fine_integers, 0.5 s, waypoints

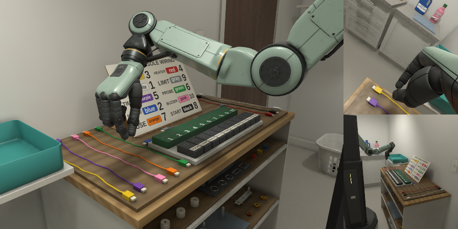R 289 -523 1016, -1 10 -99, 100 5 0, 0, tips 20 45 149, 22 68 150, 8 53 90, -13 48 80. Base. Camera 695 -41 1267, -72 -61 -32, -64 76 0
28898,-52305,101649,-21099,-22216,-1022,0,1973,4475,14880,2172,6789,15041,786,5253,8975,-1323,4823,7961,0,0,0

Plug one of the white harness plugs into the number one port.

28888,-52308,101647,-21066,-22236,-1010,25,1961,4548,14896,2165,6743,14960,783,5262,8975,-1292,4821,8009,-7773,-5,18
